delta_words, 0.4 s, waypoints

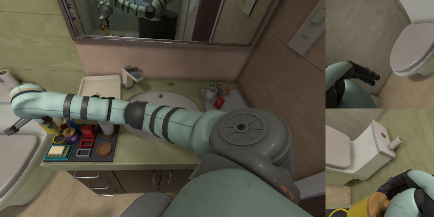R -407 469 314, 1 100 1, -77 0 64, 36, tips 12 15 104, 18 64 105, 3 63 105. L -485 463 -68, 0 100 0, 97 0 -24, 81, tips 13 10 103, 18 -89 104, 3 -90 105. Base. Head -46 45. Camera 601, 5 75 66, 100 -7 0

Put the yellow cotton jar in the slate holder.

R left 4 down 53 near 2 ccw 1 close 15t500511498i500494499m501495499 L right 1 tipaway 0 B500500500
